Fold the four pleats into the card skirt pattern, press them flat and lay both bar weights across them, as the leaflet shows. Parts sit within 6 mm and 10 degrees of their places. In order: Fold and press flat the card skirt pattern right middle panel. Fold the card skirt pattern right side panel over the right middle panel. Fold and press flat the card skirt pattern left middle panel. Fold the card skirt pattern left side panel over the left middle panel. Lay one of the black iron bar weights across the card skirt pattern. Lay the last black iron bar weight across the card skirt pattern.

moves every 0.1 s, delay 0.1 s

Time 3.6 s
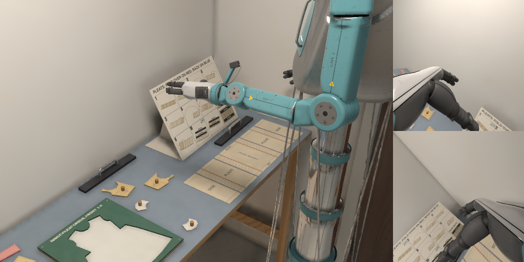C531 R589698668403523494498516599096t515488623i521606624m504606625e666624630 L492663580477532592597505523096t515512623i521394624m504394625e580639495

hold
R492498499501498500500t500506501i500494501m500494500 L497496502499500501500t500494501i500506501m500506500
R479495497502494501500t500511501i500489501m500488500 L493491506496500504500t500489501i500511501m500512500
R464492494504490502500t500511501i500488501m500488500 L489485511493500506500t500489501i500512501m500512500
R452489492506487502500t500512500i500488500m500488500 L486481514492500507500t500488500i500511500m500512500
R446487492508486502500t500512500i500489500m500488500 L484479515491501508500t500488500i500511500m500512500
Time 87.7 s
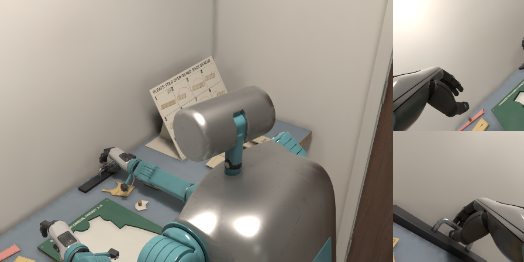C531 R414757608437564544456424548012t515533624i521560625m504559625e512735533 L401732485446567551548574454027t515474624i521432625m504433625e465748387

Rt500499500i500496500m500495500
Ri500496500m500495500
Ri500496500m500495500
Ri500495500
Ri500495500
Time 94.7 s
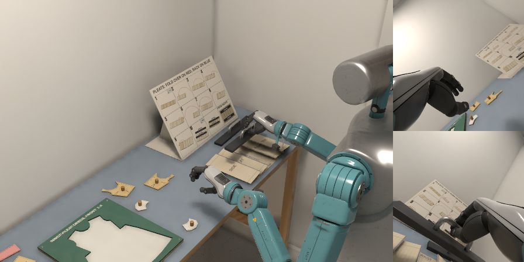C531 R541737640438564545456424548000t515537624i521544623m504542623e647750593 L501732546445567551549574454027t515474624i521432625m504433625e565748449

R486526509t507533484i497478487e492498504
R496523503e500500500
R501513500e503501499
Re502500501
R501498499
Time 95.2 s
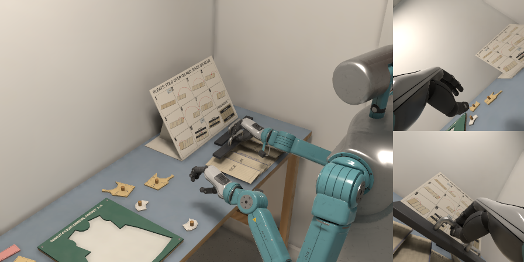C531 R535748644438564545456424548000t515536624i521545624m504541622e646750593 L501732546445567551549574454027t515474624i521432625m504433625e565748449

hold
R501499499e501499502
R501503500502501498500e501498504
R501509501503502497500e501498505
R500512501e501500502
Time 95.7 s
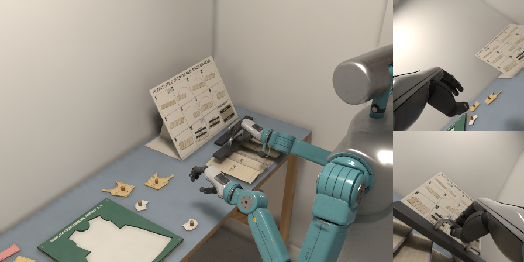C531 R535749644439564546455424547000t515536624i521545624m504541622e646749594 L501732546445567551549574454027t515474624i521432625m504433625e565748449

R500513500e500501498
R501512499e501501497
R501513499501500500500t506526489i498482490m501495497e502500499
R501509500t502509497i499494497m500498499e501500501
Rt500499500i500501500m500501500e501500501
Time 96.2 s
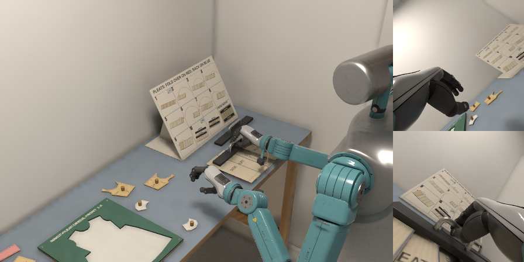C531 R535756644440564548455423546000t515536624i521545624m504542623e646750593 L501732546445567551549574454027t515474624i521432625m504433625e565748449

R501503499499500499500t500498500
Rt500498500i500501500m500502500
Rt500497500i500501500m500502500
Rt500495500i500507500m499509501
Rt500490500i500517500m500519501
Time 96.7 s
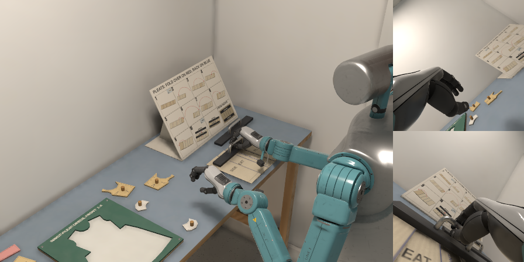C531 R535757644440564548455424546000t515533624i521549624m504545623e646750593 L501732546445567551549574454027t515474624i521432625m504433625e565748449

Rt500491500i500520500m500515501
Rt500491501i500512501m501514502
Rt500491501
Rt500490502
R500501500t500489502
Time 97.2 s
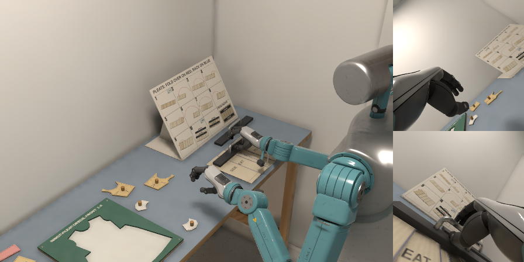C531 R535756644440564548455424546023t515528623i521567625m504566625e646750593 L501732546445567551549575454027t515474624i521432625m504433625e565748449

R501500499
R503498497t500489501
R508493493
R513486490t500489501i500501500m500501500
R517477491
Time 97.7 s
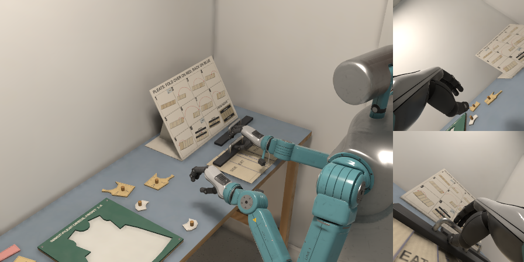C531 R538754642440565548455424546033t515519625i521567625m504567626e650750594 L501732546445567551549574454027t515474624i521432625m504433625e565748449

R517470495t500504500
R514466510t500509499
R511466528499499501500t500510499
R511473544499498501500e511479542
R512483552499498501500t500503500e514476541
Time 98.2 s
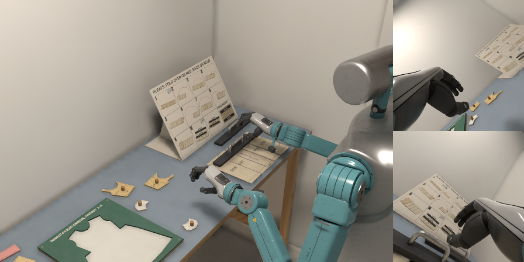C531 R545738648439564547455424546029t515524624i521568625m504567626e656744607 L501732546445567551549575454027t515474624i521432625m504433625e565748449

R512492555498498501500
R508500553498498502500
R499518543
R490534531
R486538517
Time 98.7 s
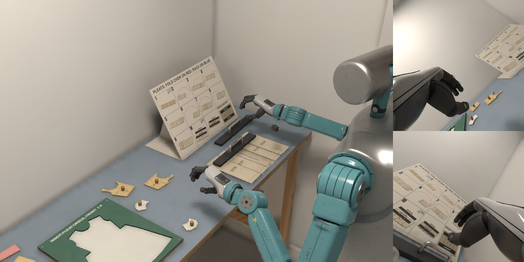C531 R548740674437564543455424547027t515526624i521568625m504568626e656738616 L501732546445567551549574454027t515474624i521432625m504433625e565748449

R489529508
R494516503500500500500
R498506501
hold
hold
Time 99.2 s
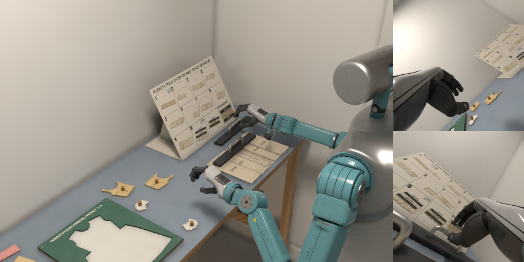C531 R544750677436564543455424547027t515526624i521568625m504568626e650740613 L501732546445567551549574454027t515474624i521432625m504433625e565748449

R497504505
R494509511
R490511513
R488512511
R489510508500501500500
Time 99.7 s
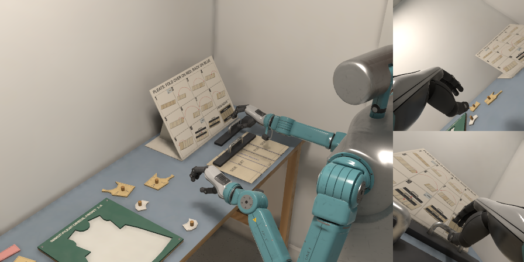C531 R541754681437564543455424547027t515526624i521568625m504568626e643740612 L501732546445567551549574454027t515474624i521432625m504433625e565748449

R492508505
R496505502
R498503501
hold
hold
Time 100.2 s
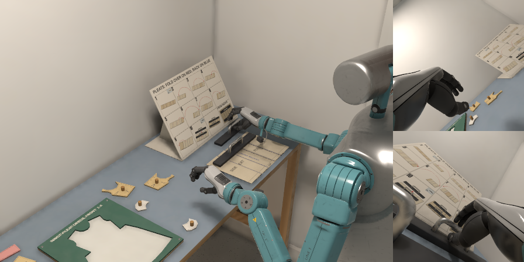C531 R538757683437564544455424547027t515526624i521568625m504568626e638739611 L501732546445567551549574454027t515474624i521432625m504433625e565748449

hold
Rt500504500i500495500m500494500
hold
Rt500504500i500495500m500494500
Rt500504500i500495500m500494500
Rt500504500i500495500m500494500
